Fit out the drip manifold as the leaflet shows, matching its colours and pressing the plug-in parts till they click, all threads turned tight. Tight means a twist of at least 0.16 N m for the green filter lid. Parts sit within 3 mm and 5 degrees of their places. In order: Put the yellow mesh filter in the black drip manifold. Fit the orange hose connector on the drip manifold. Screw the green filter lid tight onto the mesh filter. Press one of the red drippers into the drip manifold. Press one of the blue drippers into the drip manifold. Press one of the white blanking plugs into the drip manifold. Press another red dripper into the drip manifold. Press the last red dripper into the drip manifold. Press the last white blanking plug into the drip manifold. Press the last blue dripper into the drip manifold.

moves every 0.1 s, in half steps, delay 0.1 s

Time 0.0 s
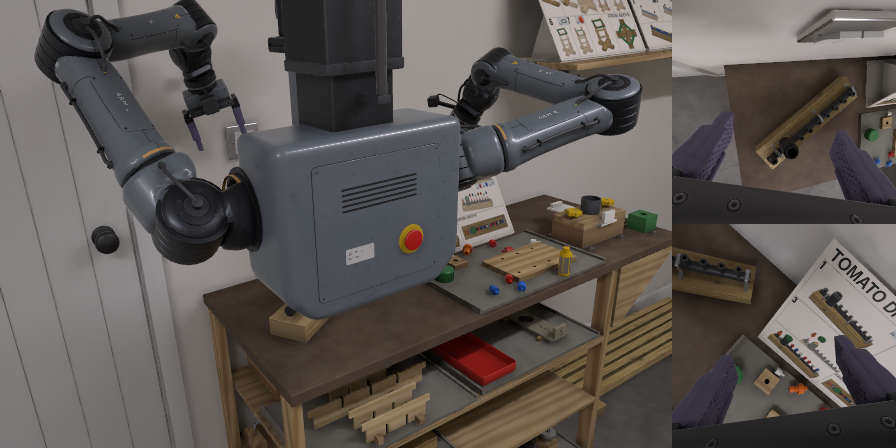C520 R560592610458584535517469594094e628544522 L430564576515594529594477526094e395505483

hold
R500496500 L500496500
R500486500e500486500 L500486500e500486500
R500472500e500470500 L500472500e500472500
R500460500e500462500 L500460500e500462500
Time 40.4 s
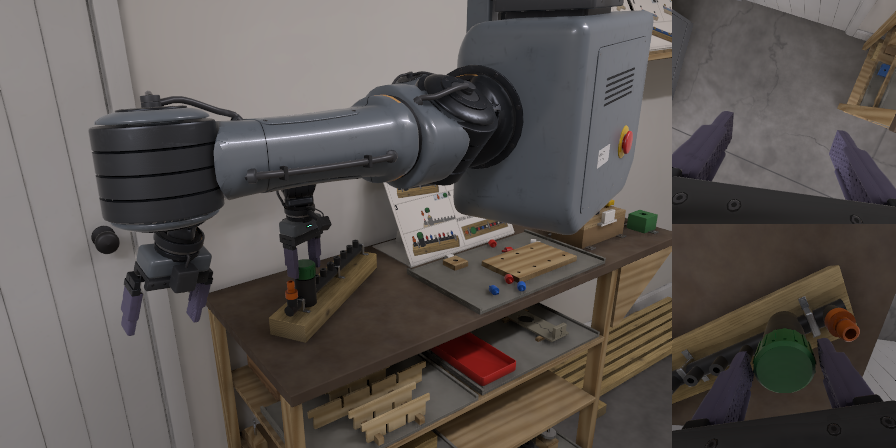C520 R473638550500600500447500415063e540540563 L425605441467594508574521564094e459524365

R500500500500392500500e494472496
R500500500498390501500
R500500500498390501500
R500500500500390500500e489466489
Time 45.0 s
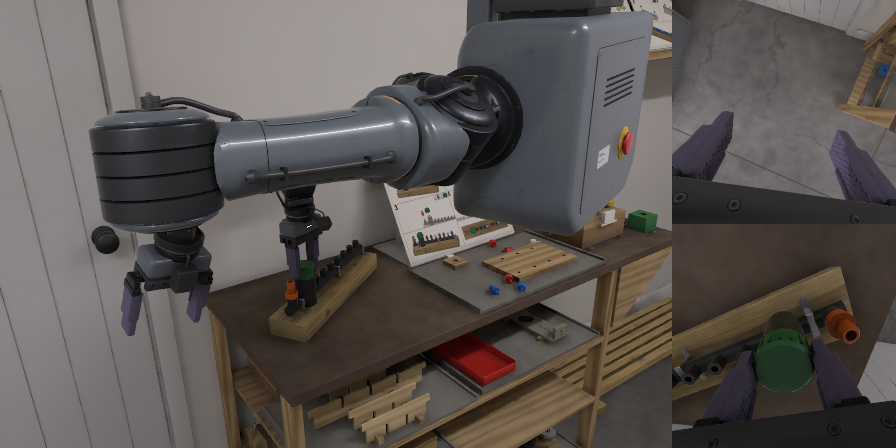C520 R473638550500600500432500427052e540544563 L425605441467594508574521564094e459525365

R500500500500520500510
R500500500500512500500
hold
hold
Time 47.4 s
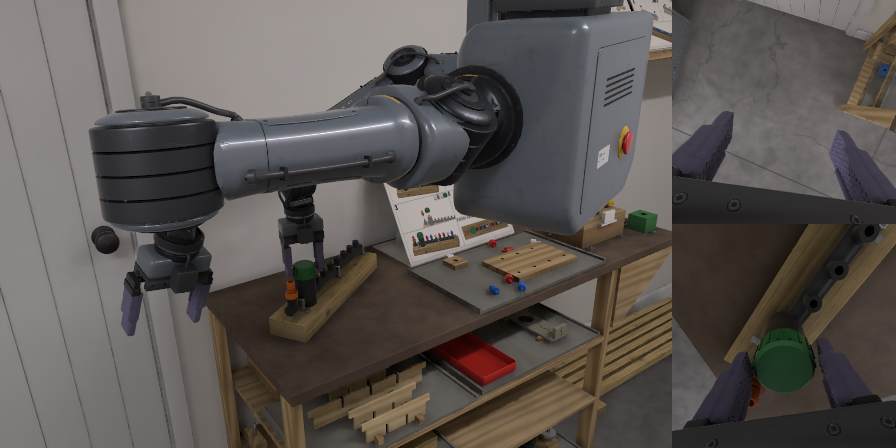C520 R473638550500600500581500559062e536529560 L425605441467594508574521564094e459525365

R498500501500394500500e498502501
R501500502500410500500e501502502
R500500500500430500479
R500500500500460500500e499500503
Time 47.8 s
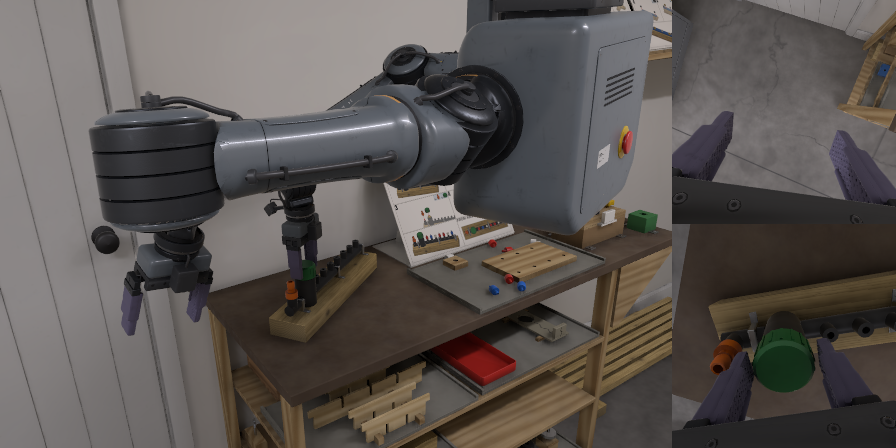C520 R473638550500600500531500595062e536529559 L425605441467594508574521564094e459525365

hold
hold
hold
hold
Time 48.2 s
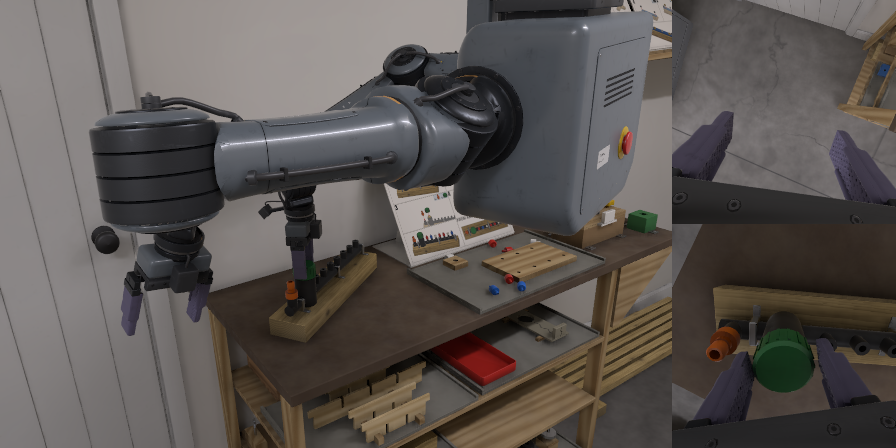C520 R473638550500600500520500598053e536529560 L425605441467594508574521564094e459525365

hold
hold
R500502500500524500500
R500502500500552500500
R500502500500580500500
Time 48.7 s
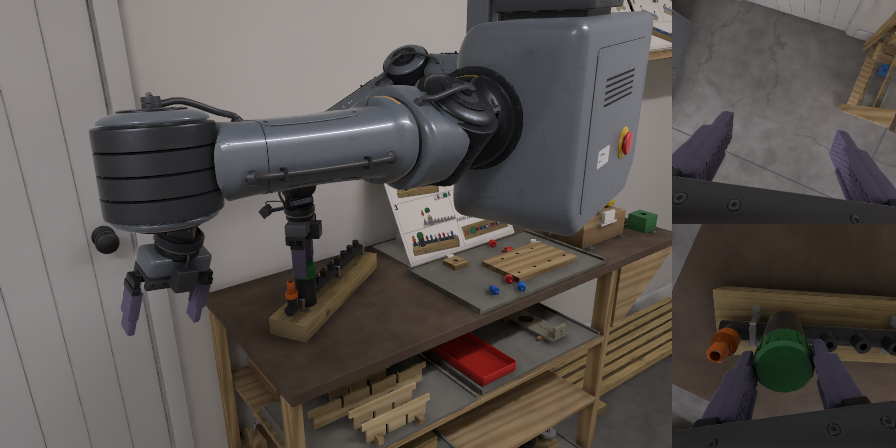C520 R473638550500600500532500595053e537531560 L425605441467594508574521564094e459525365

R500502500500598500500
R500502500500604500500
R500502500500606500500
R500502500500608500500
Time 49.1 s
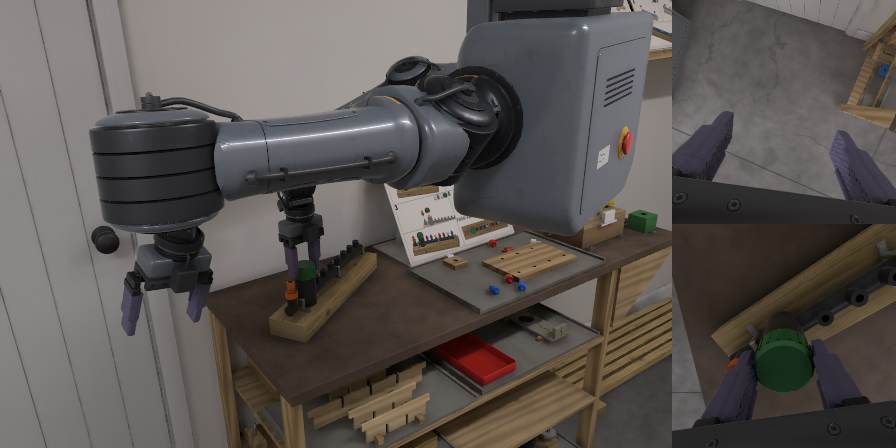C520 R473638550500600500592500540053e539537562 L425605441467594508574521564094e459525365

R500502500500606500500e503524503
R500502500500606500500
R500504500500606500500e500512500
R500504500500606500500e497506499
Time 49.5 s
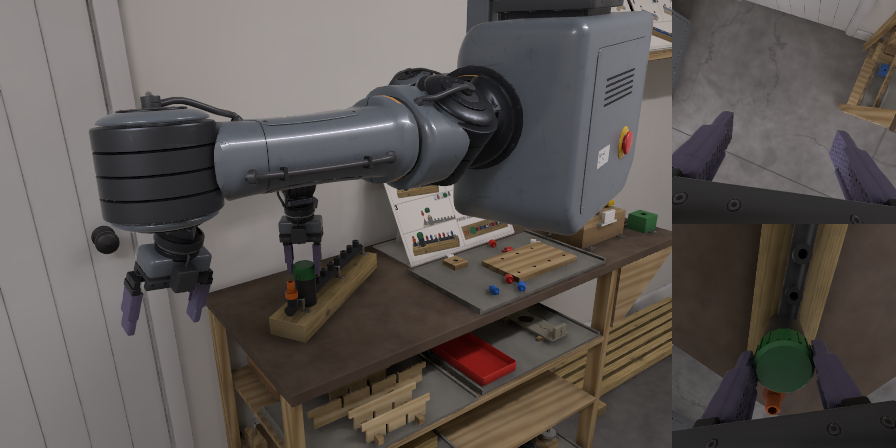C520 R473638550500600500592500461053e540541563 L425605441467594508574521564094e459525365

R500506500500606500500e502506499
R500508500500606500500e499506498
R500510500500604500500e499508498
R500510500500588500500e499506498
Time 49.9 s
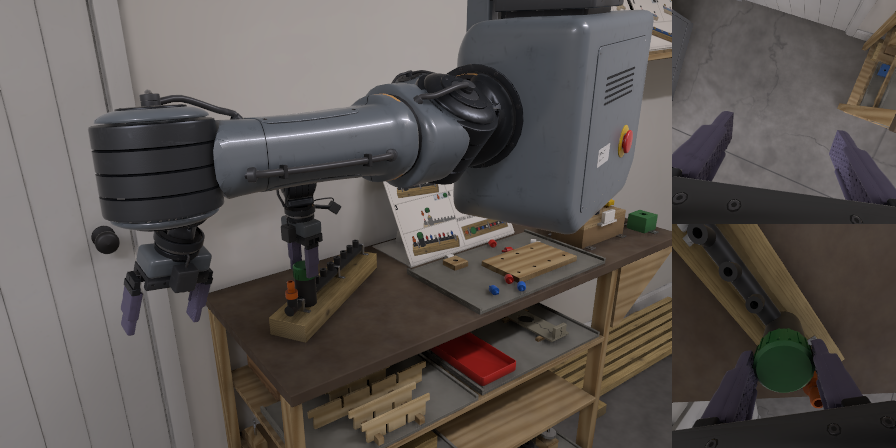C520 R473638550500600500545500411053e540542563 L425605441467594508574521564094e459524365

R500510500500568500500e499502498
R500510500500540500500
R500510500500518500500
R500508500500508500500
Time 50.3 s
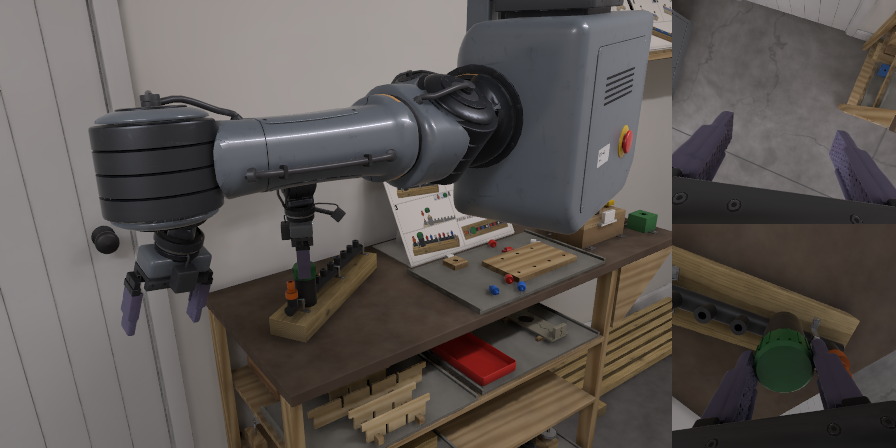C520 R473638550500600500504500400053e540542563 L425605441467594508574521564094e459524365

R500508500500506500500
R500508500500506500500
R500508500500506500500
R500508500500506500500
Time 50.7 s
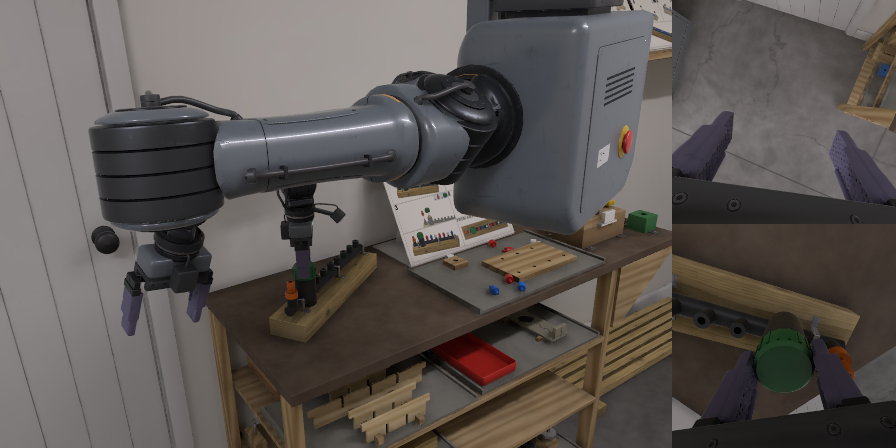C520 R473638550500600500499500400053e540542563 L425605441467594508574521564094e459524365

R500508500500506500500
R500500500500500500500
hold
hold
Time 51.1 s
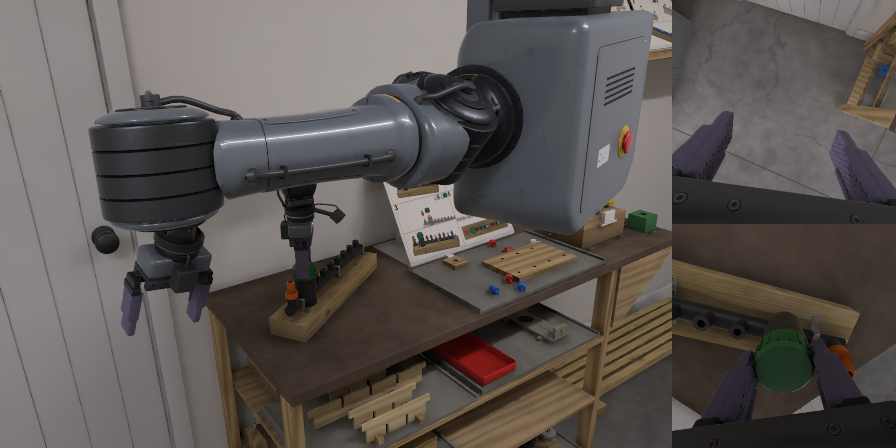C520 R473638550500600500497500400053e540543563 L425605441467594508574521564094e459525365

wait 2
R500500500500500500500
R500504500500508500500e495496498
R500506500500518500500e499492498
R500506500500522500500
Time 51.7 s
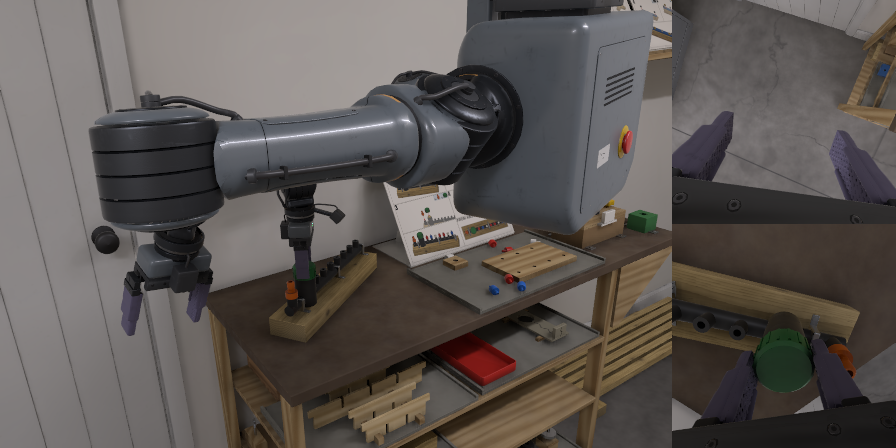C520 R473638550500600500492500400053e540541563 L425605441467594508574521564094e459524365

R500506500500518500500
R500506500500512500500
hold
hold
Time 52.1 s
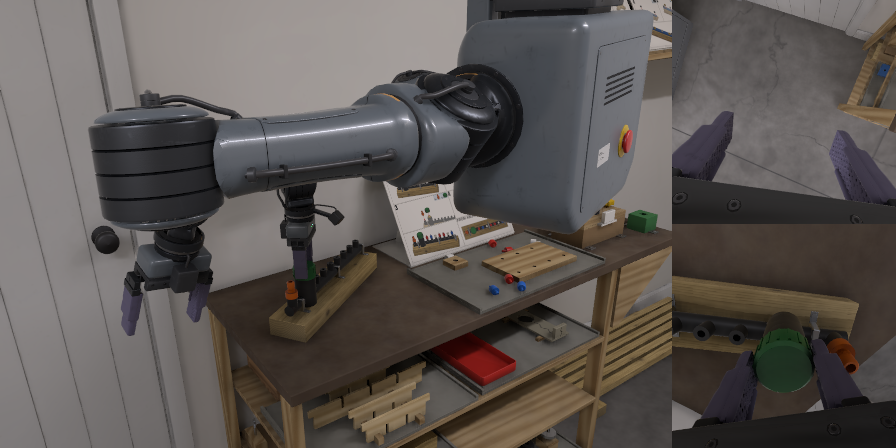C520 R473638550500600500484500401053e540542563 L425605441467594508574521564094e459524365

R500500500500500500500
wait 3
R500500500500500500513
R500502500
R500504500500502500500
R500506500
hold
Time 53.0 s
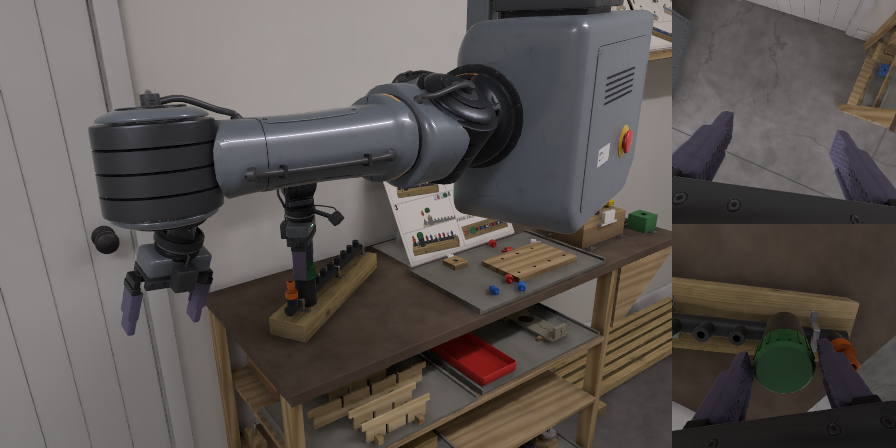C520 R473639550500600500483500401066e540542563 L425605441467594508574521564094e459524365

R500500500
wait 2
R500488500
R500476500e500478504
R500468500e498466505
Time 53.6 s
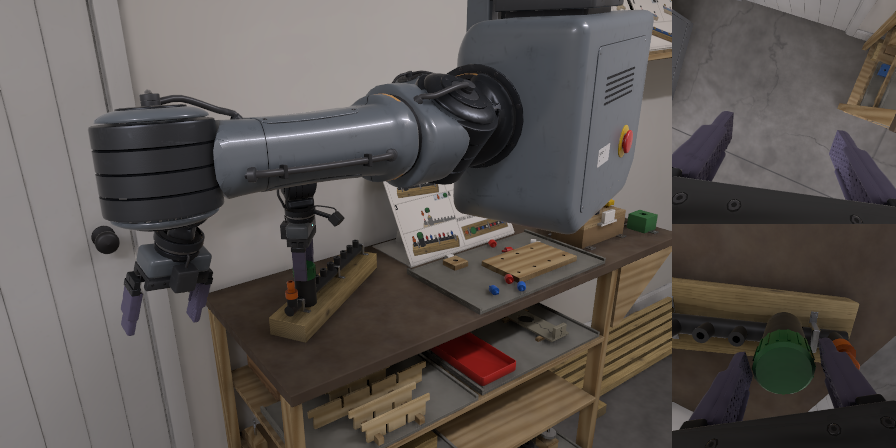C520 R473637550500600500483500401066e540540564 L425605441467594508574521564094e459524365

R503464501500500500469e501466508
R514462514500502500500e511456519
R530464529500506500500e526458535
R556478554502514499500e549474556
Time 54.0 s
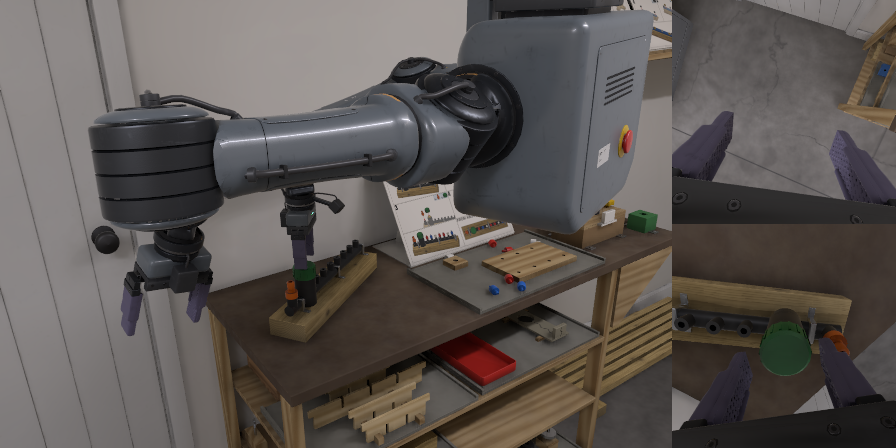C520 R475629552500600500482500402055e543531568 L425605441467594508574521564094e459524365

R577492569504520500500
R590504579506526500500
R594508580509530501500
R598514579509532501500e589500556
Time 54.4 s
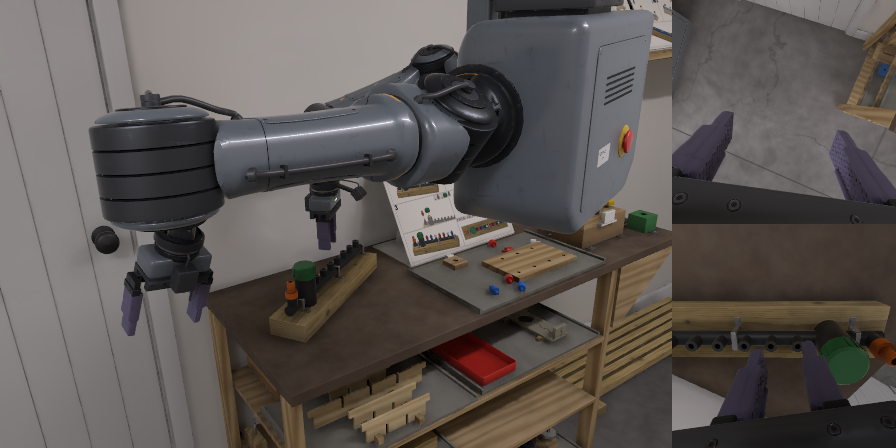C520 R492628567500600504466504406035e560530583 L425605441467594508574521564094e459524365

R600516578507532502500e592498551
R597516577508532504500e595502543
R597516575508532504500e596502534
R600516573508532504500
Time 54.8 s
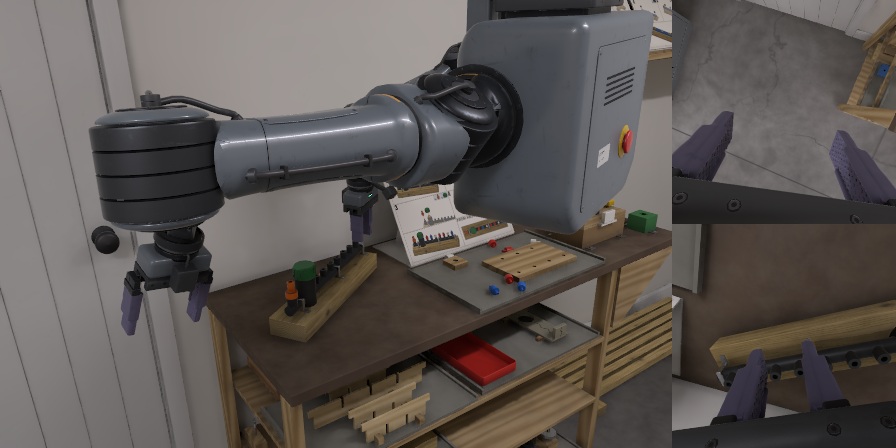C520 R517632586499599511441509420035e581530592 L425605441467594508574521564094e459524365

R602516573508530504500
R603518570508530504500
R603516568508532505500
R603516570509532507500
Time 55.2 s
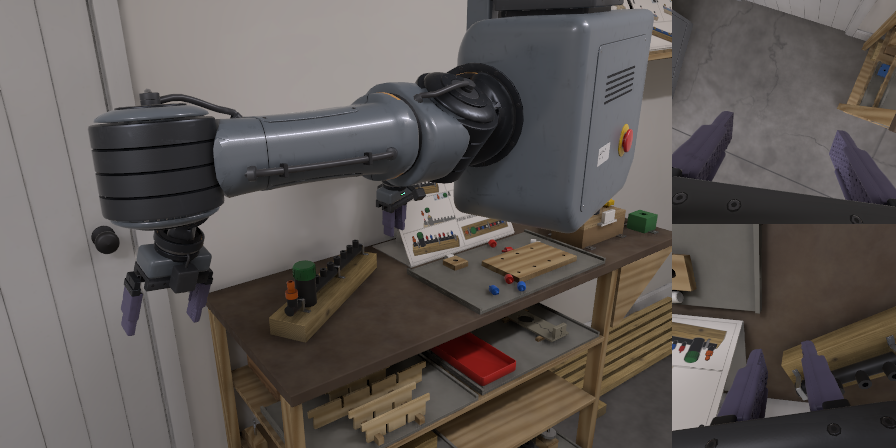C520 R537635600499599517426511434035e604532596 L425605441467594508574521564094e459524365

R604518568508530505500
R606518565508530505500
R605516563507532508500
R607516562507530508500
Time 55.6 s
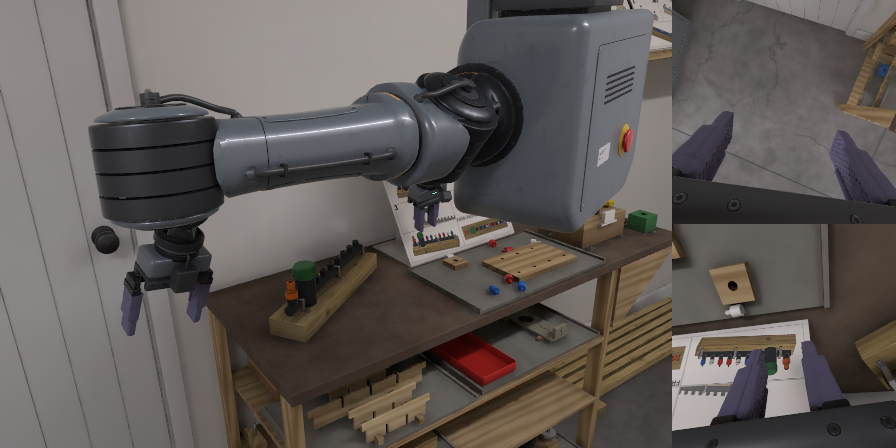C520 R560638614499597523412510454035e627535593 L425605441467594508574521564094e459524365

R609516562510530509500
R608518560510530509500
R609522557508530510500
R608524555508530510500
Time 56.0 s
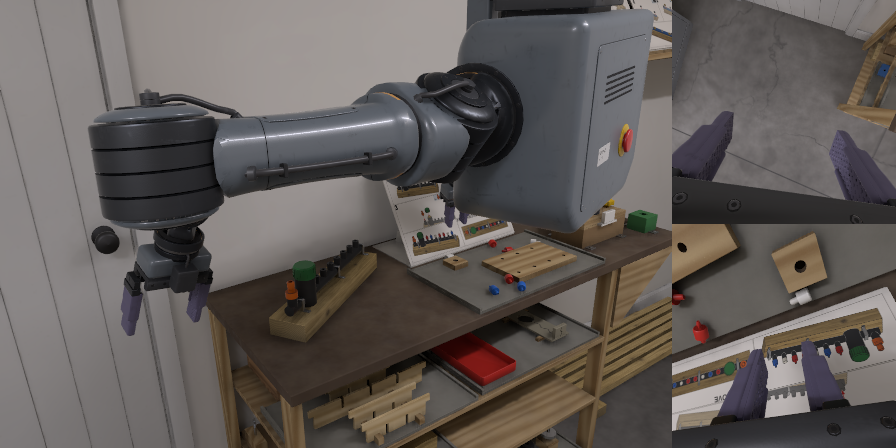C520 R587643629499595530402505479035e645535586 L425605441467594508574521564094e459524365

R607528552508528510500
R593536542505520507500
R571542531503510503500
R539538518503504503500
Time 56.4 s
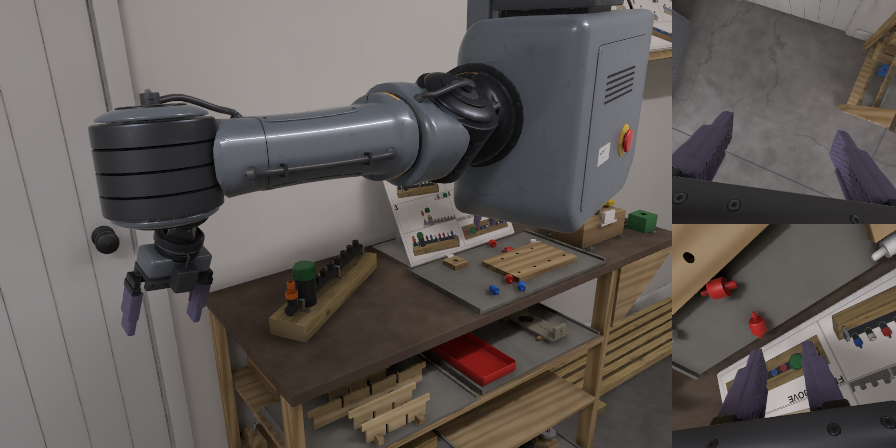C520 R605650638499594533400501494035e653536581 L425605441467594508574521564094e459524365

R515530505501502502500
R502518499
hold
hold
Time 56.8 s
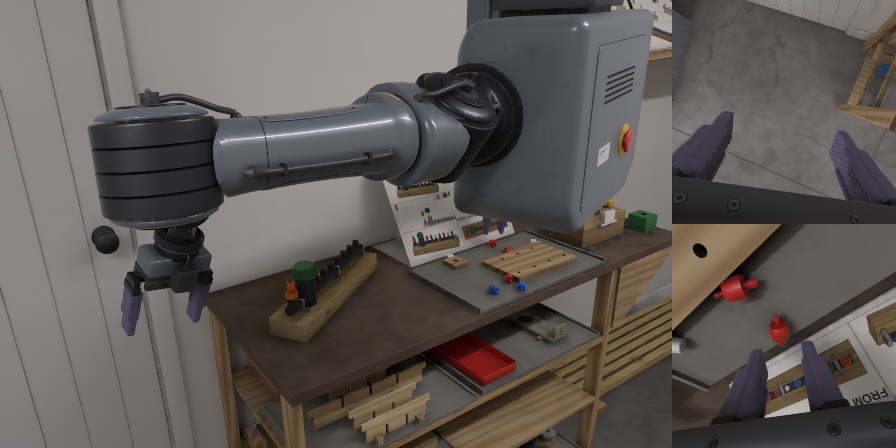C520 R609655639498594534400500496035e652537582 L425605441467594508574521564094e459524365

hold
R501508497
R504520494500502500500
R504534494
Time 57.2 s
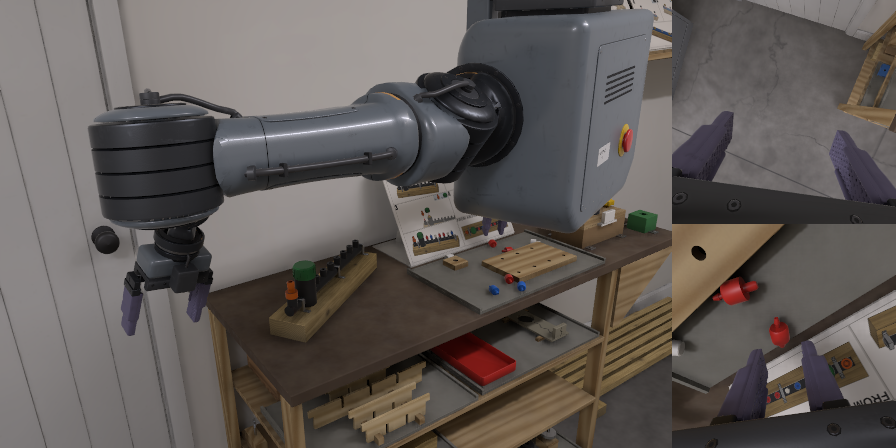C520 R609657639499594534400500496035e651537582 L425605441467594508574521564094e459524365

R502542495500504500500
R501538497
R499526498
R500514500
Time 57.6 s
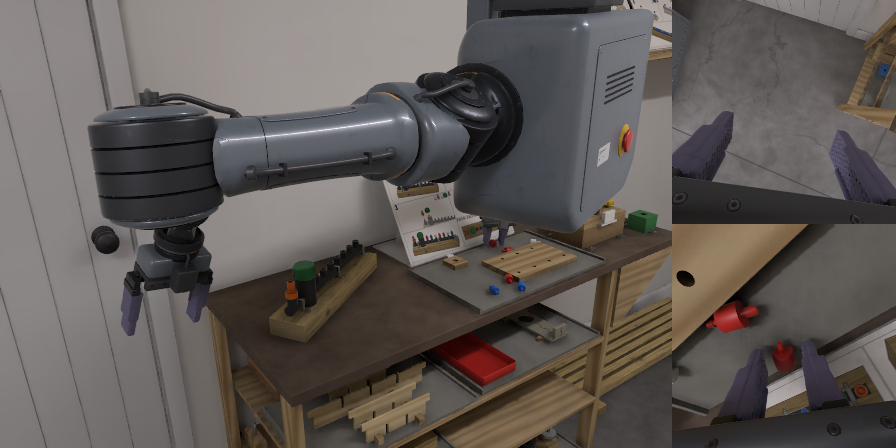C520 R609665638499594534400500498035e647540584 L425605441467594508574521564094e458524366

R500504500
hold
R500500500500500500475
R500500500
hold
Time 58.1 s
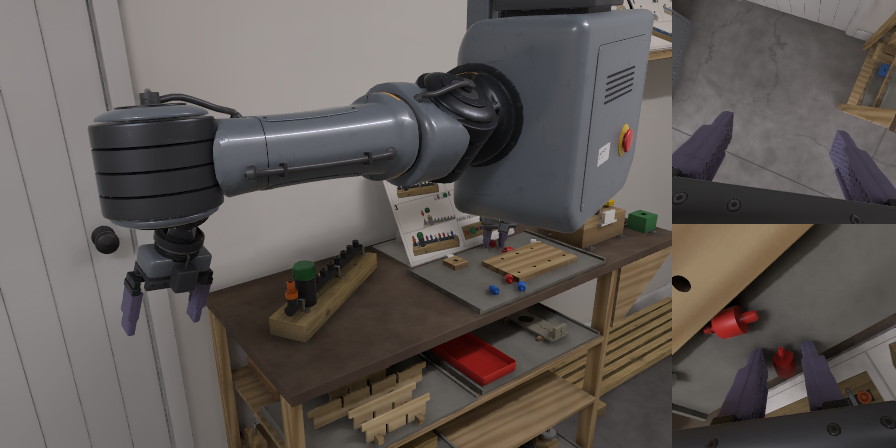C520 R609665638499594534400500498034e646541585 L425605441467594508574521564094e459524365

hold
hold
hold
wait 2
R500488500
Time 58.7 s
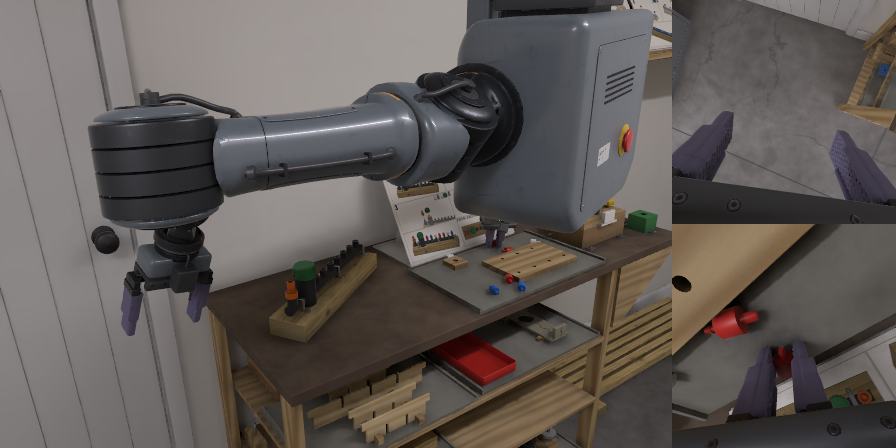C520 R610665638499594534400500498019e647540585 L425605441467594508574521564094e459524365

R498474501
R493462498500496500500
R482454492499490498500
R459452477497468497500
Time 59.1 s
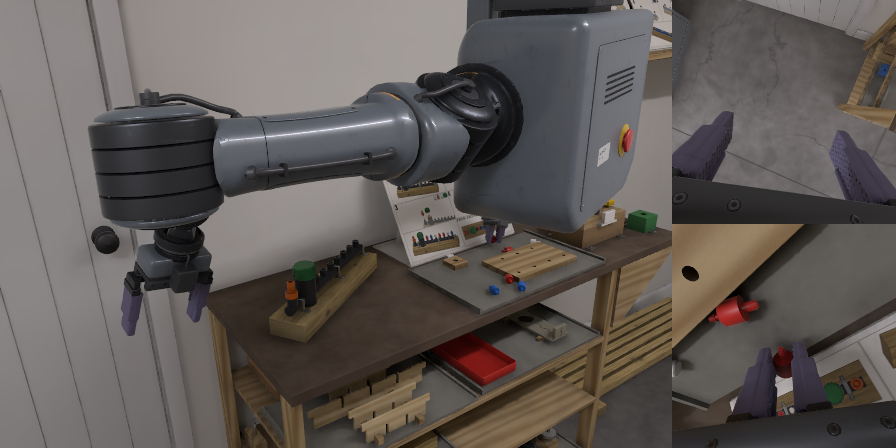C520 R608658637499594534400501494019e651537582 L425605441467594508574521564094e459524365

R435456464496444495500
R424464458496424495500
R422468457498412494500
R424472456500408496500
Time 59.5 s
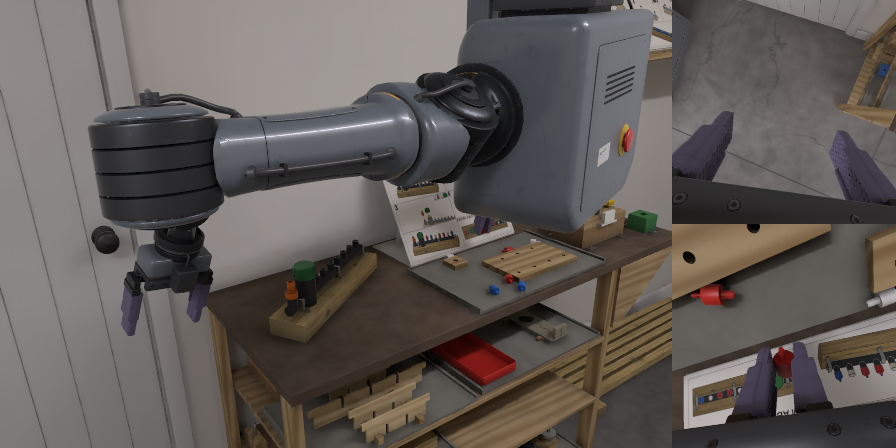C520 R594650630487595529413503451019e653535581 L425605441467594508574521564094e459524365

R421474455504408499500
R419476456510408503500
R420478457512408504500
R421478455517408504500
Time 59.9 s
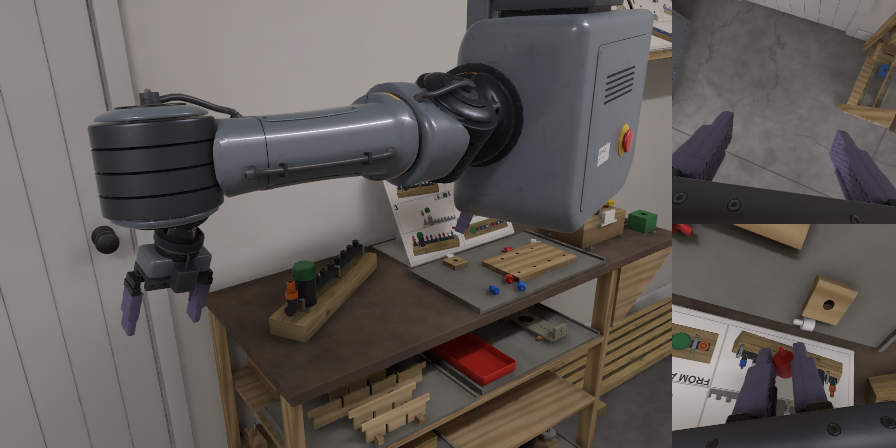C520 R575644619469594517473509404019e652535582 L425605441467594508574521564094e459524365

R421478455520410507500
R421480455524412512500
R421480455526412514500e480500514
R421480455529412515500e477500513
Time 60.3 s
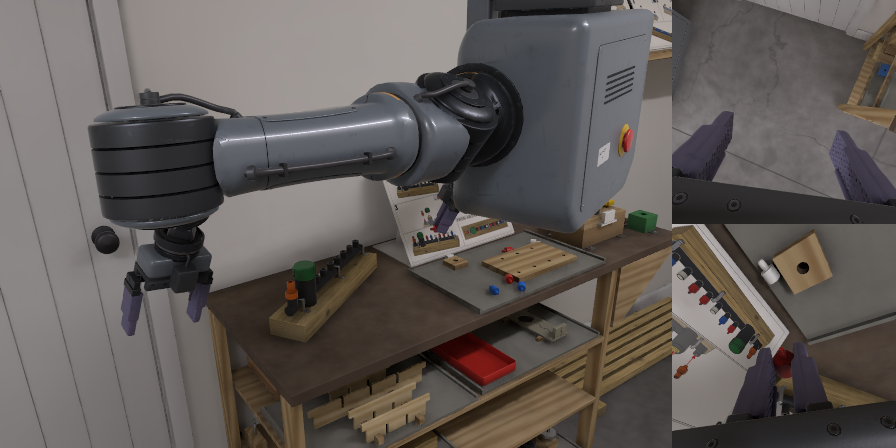C520 R559640610456589508530524408019e649536584 L425605441467594508574521564094e458524366

R419478456532414518500e473504514
R422484452536416521500e471504515
R419482456539418524500e466502517
R421482455542422527500
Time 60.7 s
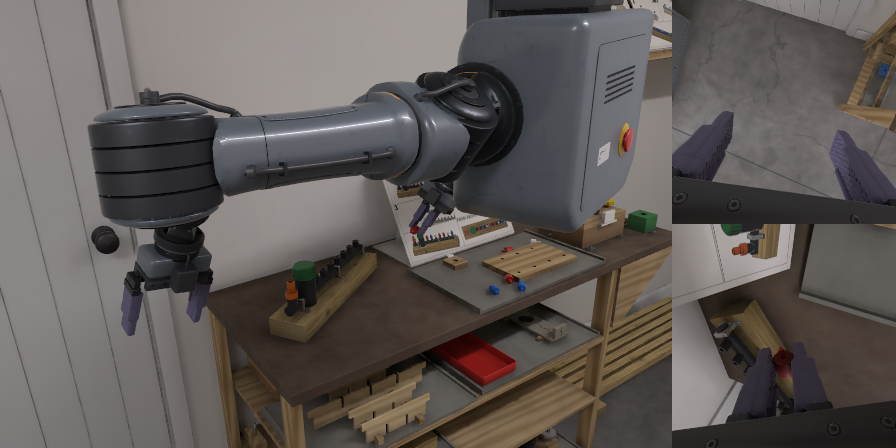C520 R540635599441580495575553460019e642537587 L425605441467594508574521564094e458524366

R421482455545424528500
R423484454547426529500
R421484455551428532500
R423484454552432536500
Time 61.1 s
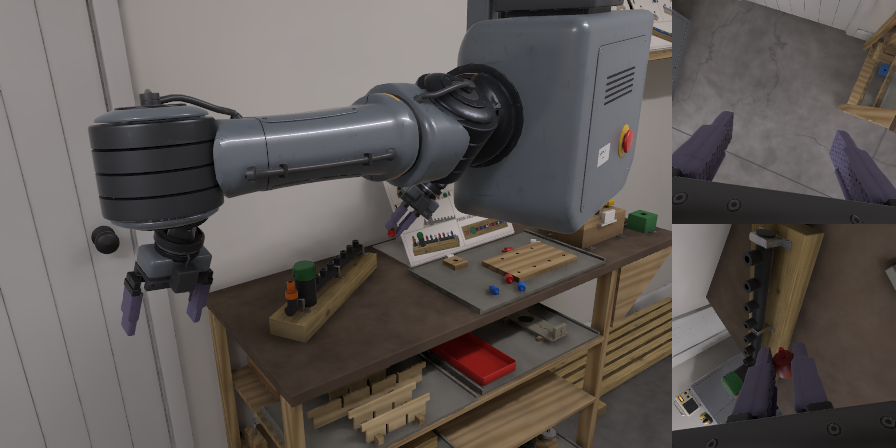C520 R522631589429569485565572525019e633539591 L425605441467594508574521564094e458524366

R421484455553434538500
R423488454555438539500e438516512
R423488454559442542500e438514511
R423488454559444544500e434518508
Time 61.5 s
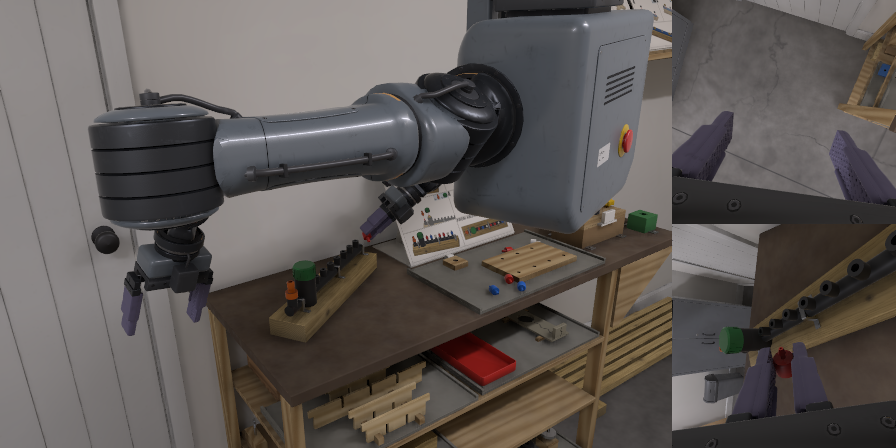C520 R505628579420555475519562576019e620542594 L425605441467594508574521564094e458524366

R423492454562448545500e431522505
R421494455563452549500
R421500455561456548500
R426510455546468538500
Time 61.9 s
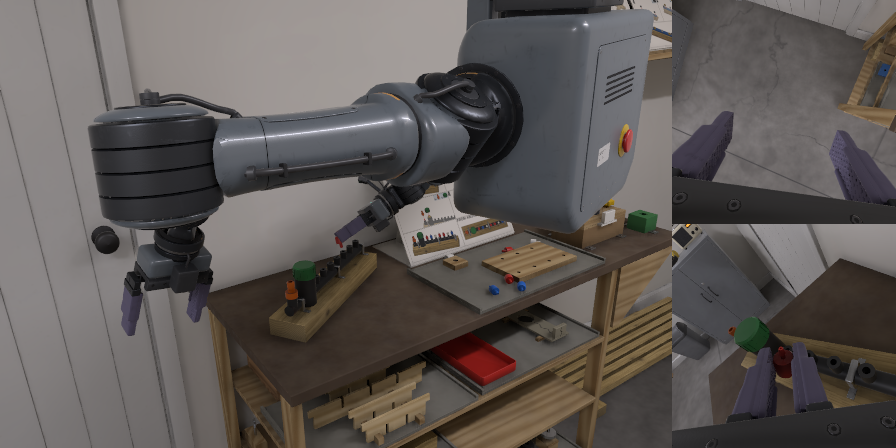C520 R489627570415542467476525594019e604548594 L425605441467594508574521564094e458524366

R434520461531480527500
R459526477516490513500
R486526492506498504500
R500516500
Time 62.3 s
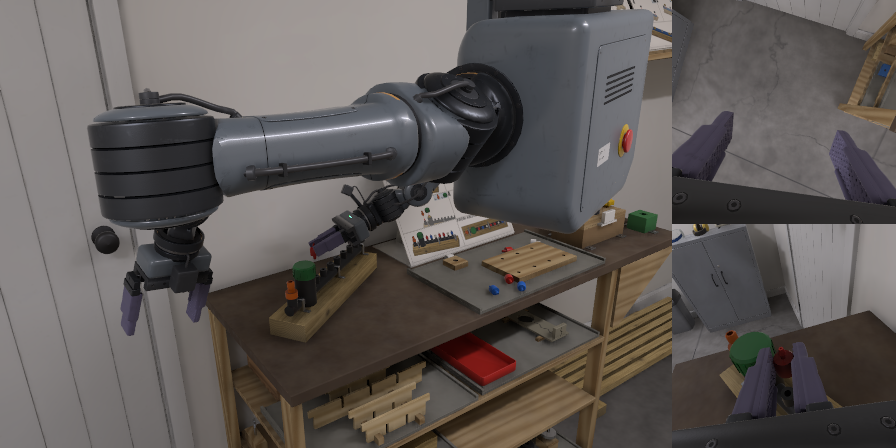C520 R478631563414534463461500592019e593555591 L425605441467594508574521564094e458524366

R500506500
hold
hold
R503508497
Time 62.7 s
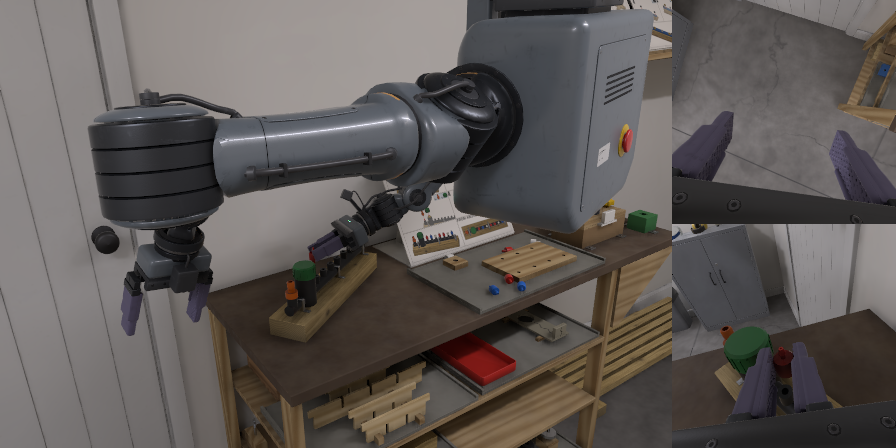C520 R478633563413534464461500592019e593556591 L425605441467594508574521564094e459524365

R504516494
R505526492
R505532492
R502530495
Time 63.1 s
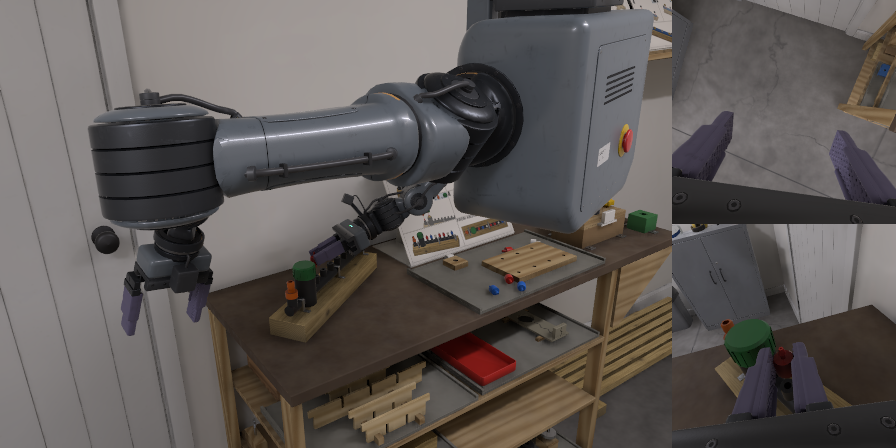C520 R479637562414534463461500592019e592559589 L425605441467594508574521564094e459524365

R501526497
R500520500
R502520499
R503518501
